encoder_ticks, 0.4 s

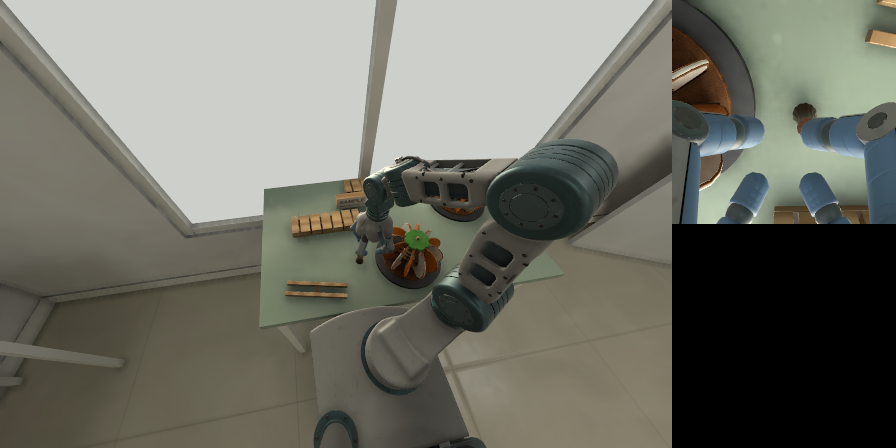R joints 67 -95 1 132 0 47 -16, 368 -27 105, 0 0 -100, 73 68 0, 44, tips 0 -33 156, 30 0 156, 0 30 156, -30 0 156. Torso joints 581. Base. Camera 15 150 724, 59 -11 -80, -18 -98 0
2816,967,2056,3548,2049,2588,1871,44,0,-33,156,30,0,156,0,30,156,-30,0,156,581,0,0,2048

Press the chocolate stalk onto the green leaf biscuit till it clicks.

2822,916,2142,3530,2048,2520,1917,42,0,-32,156,27,0,155,0,26,155,-26,0,155,581,0,0,2048
